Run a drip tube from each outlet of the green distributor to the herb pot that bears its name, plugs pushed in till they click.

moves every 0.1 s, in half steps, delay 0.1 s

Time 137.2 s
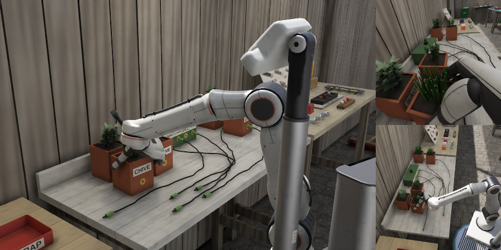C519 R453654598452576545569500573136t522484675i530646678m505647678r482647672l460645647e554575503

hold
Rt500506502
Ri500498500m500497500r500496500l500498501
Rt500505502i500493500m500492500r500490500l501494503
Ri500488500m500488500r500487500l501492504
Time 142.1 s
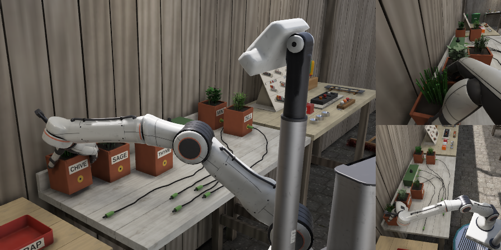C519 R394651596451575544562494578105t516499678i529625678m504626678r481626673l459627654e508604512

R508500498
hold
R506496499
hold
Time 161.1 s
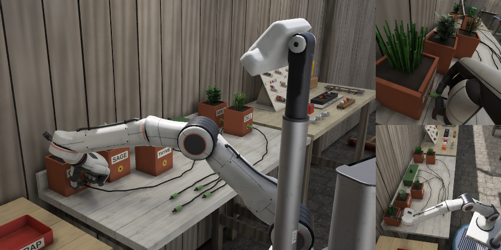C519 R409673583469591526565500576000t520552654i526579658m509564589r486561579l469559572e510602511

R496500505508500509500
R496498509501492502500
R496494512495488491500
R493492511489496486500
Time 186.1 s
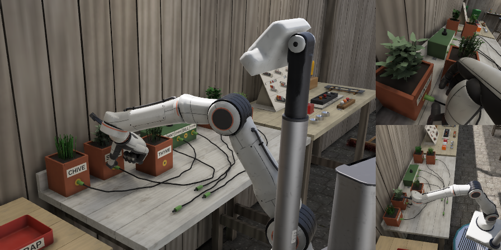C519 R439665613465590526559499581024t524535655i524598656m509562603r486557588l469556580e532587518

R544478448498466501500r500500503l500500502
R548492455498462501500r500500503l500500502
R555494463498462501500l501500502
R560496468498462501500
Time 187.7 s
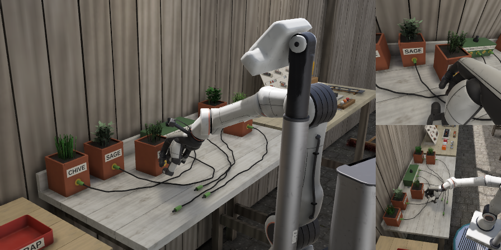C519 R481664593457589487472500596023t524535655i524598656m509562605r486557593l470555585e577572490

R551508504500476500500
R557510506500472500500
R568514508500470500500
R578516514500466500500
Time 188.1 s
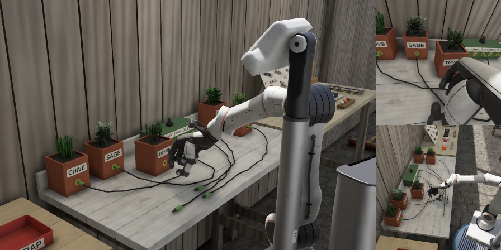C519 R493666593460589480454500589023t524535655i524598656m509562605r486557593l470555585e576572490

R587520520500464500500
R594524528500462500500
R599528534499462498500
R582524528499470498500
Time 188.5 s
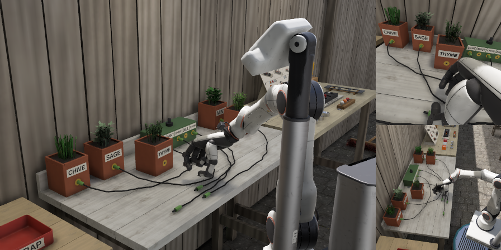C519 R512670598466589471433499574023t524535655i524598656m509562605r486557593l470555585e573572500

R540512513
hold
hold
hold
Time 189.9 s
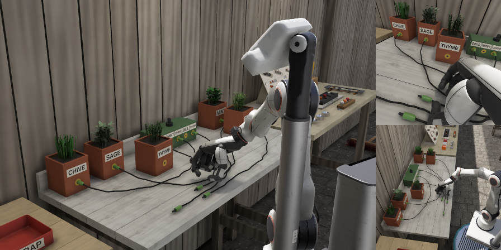C519 R518677597468589467426498567018t524539655i525594656m509562605r486557593l470555585e573573508

R488530484
R496524493501500502500t500502500
R501514497t500499500
Rt499505499i501493497m500500498r500500498l500501498
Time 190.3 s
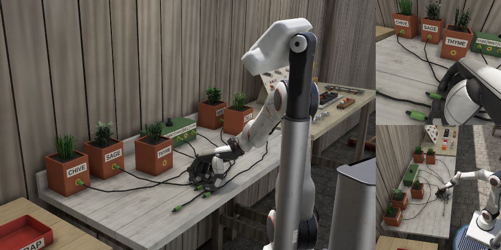C519 R515683593467589469427497568014t525541654i525590657m509562605r486557593l470555585e573573508

Rt498499501i500499499m500500501r500500501l500501500
Rt499509499i501491497m500500498r500500498l500500498
Rt499498503i500499502m500500502r500500501l501499501
R497506499i500497502
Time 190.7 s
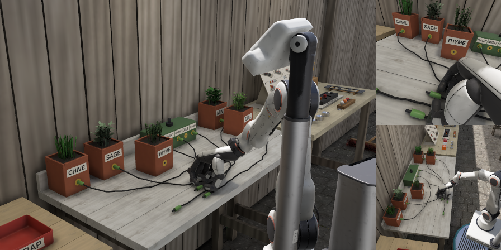C519 R515683593467589468426497568010t526542652i525586655m509561604r486557593l469556584e573573508

R497504499i500497502
R497504499i500495500
Ri501494499
Rt499499501i501494500
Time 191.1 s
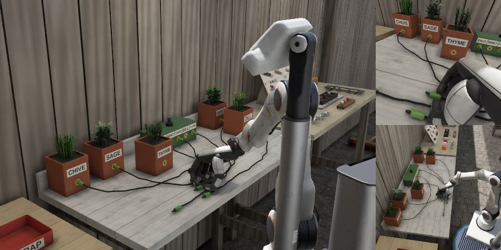C519 R515683593467589468426497568009t525541654i526582657m509561606r486557594l470555584e573573508

hold
Ri500495500
Ri500495499
Ri501495499
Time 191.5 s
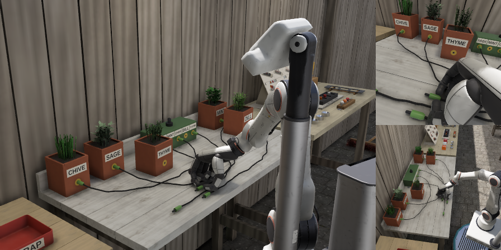C519 R515683593467589468426497568006t525541653i526575657m509561606r486557594l470555584e573573508

Rt500507500i501497498m500501498r500500499l500501499
Rt500511499i501495497m500500495r500500496l500500496
Rt499503501i500498500m500500501r500500501l500500501
Rt499506500i500497499m500500501r500500501l500500501
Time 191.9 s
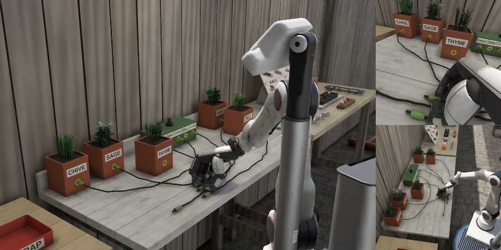C519 R515683593467589468426497568003t525543654i527572656m509562603r486557592l470556583e573573508

R499500498t500509498i501494496m500500498r500501498l500501498
R499488498t500513496i502491494m500500495r500500496l501501496
R498470501501502502500t500513496i502490494m500500495r500500496l501501496
R499446505500504500500m500500495r500500496l501501497
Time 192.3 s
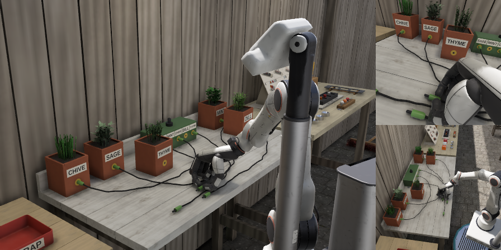C519 R515682593467589468426497568001t525544655i527572657m509562601r486558590l470556581e573573507

R497444523500512500500m500500496r500501496l501501497
R493456546497524499500m500500496r500501496l500501497
R491472563496532500500m500500496r500501496l500501497
R490480569496536500500m500500496r500501496l500501497
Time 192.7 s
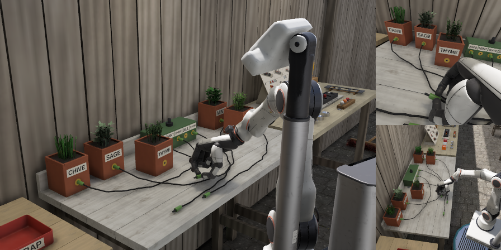C519 R514671598464589471433497575000t525545655i527572657m509562595r486558585l470558577e573573503

R490484569497538499500m500501496r499501496l500501497
R489488567497538499500
R488490566498536501500m500502498r499502498l500501498
R488492566500536500500
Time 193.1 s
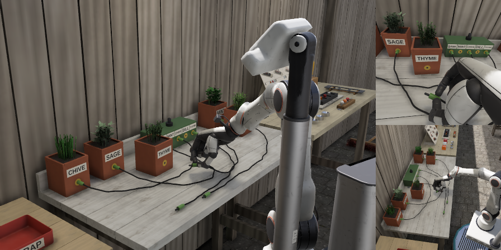C519 R511668614457588478456501590001t525545655i527572657m510563590r486559581l469559573e572573506

R490492569499538498500
R489494567499538498500
R489494567499538498500
R488498566499538498500
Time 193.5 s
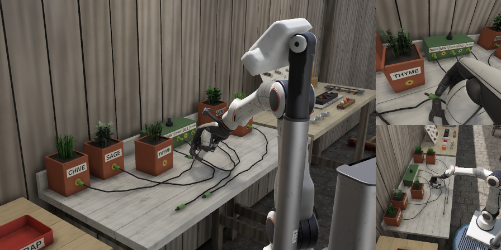C519 R508666629453587488481504598001t525545655i527572657m510564589r485560580l469560572e571574511

R488498566499536498500
R488498561500534500500
R488500558500532500500
R488502558499534498500
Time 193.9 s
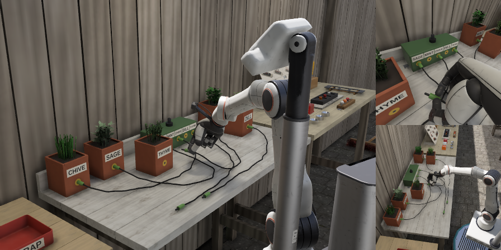C519 R505666644451587498507506600001t525545655i527572657m510564589r485560580l469560572e567576518

R488504561498534497500
R488504566499536498500
R488508566497536499500
R487510568497538499500
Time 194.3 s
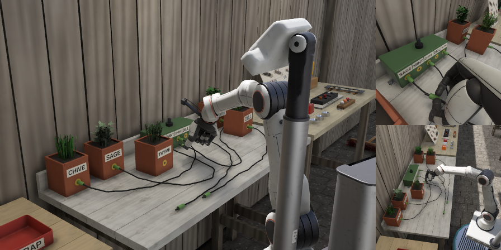C519 R503667658453588508532508594001t524545655i527572657m510564589r485560580l469560572e562579527

R487512568499538498500
R487514568499538498500
R489512551499530498500
R497506525
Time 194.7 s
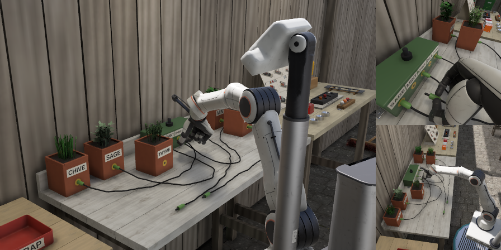C519 R500669673456588518556511582001t524545655i527572657m510564589r485560580l469560572e554587539

hold
hold
hold
hold
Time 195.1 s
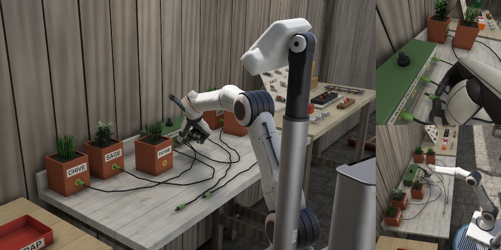C519 R499670676458588521561511578001t524545655i527572657m510564589r485560580l469560572e552590542

R488510507492500491500
R478518513487500482500
R473518514488500484500
R481508511
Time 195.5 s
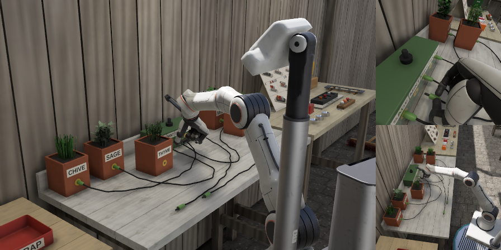C519 R497673678464592516562510578001t524546655i527572657m510564589r485560580l469560572e548594546

R490502506499500498500
hold
hold
hold
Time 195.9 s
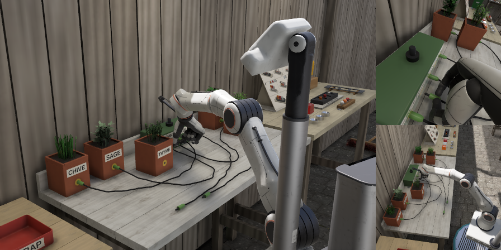C519 R495674679467593514563510577001t524546655i527572657m510564589r485560580l469560572e545598550

hold
hold
R502496499
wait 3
R495498503
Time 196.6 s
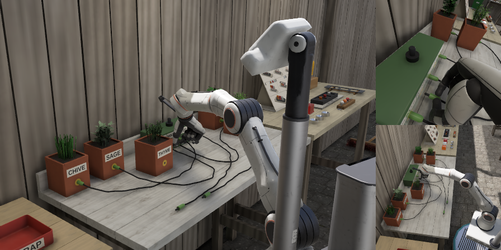C519 R495674679467593514563510577001t524546655i527572657m510564589r485560580l469560572e545598550

R489498509499500498500
R489498509
R491496505
R497496502
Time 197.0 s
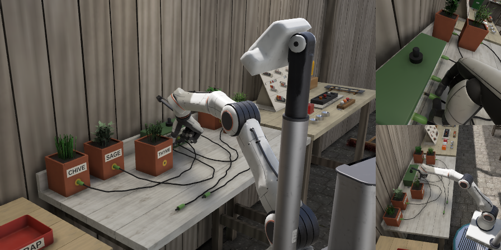C519 R493674681468594514563510577001t524546655i527572657m510564589r485560580l469560572e544601552

hold
hold
R498496501t502514494i503487491l501499501
R497496502t503522490i505480486m500499502r500500501l501499502
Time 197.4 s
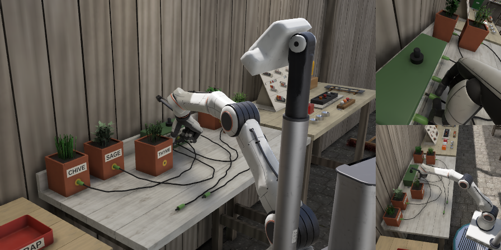C519 R492674681468594514563510577001t524546655i527572657m510564589r485560580l469560572e544601552

R496496500t504529485i506474480m500499501l501499501
Rr500501500
Rt504530484i507473479m500501499r500501499l500501499
R497496502
R495496503
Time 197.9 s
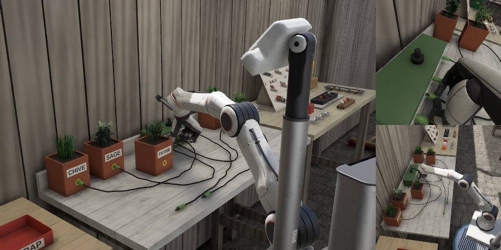C519 R492674682468594514563510577001t524546655i527573658m510563590r486561581l469559573e543602552

R492496502501502502500
R488498503501506502500
R481496504500508500500
R480496505
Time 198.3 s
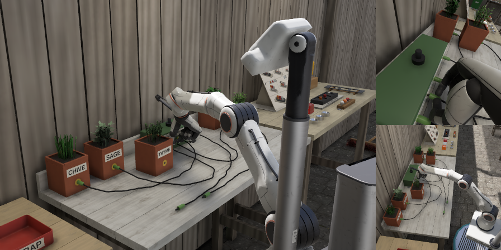C519 R491674682468594514564510576001t524547655i527573658m510564590r486561580l469560572e543603553

R481496507500502500500
R483496506
R484496505
hold
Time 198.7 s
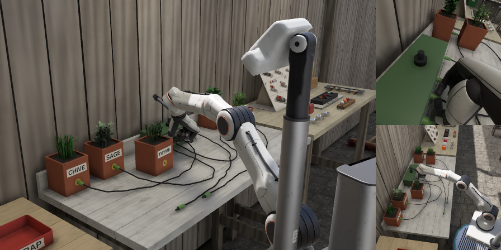C519 R489674683468594515566511574000t521547655i526573658m510564590r486561580l469560572e541606555

hold
R491496501
R495496499503496501500
R499496498502494499500
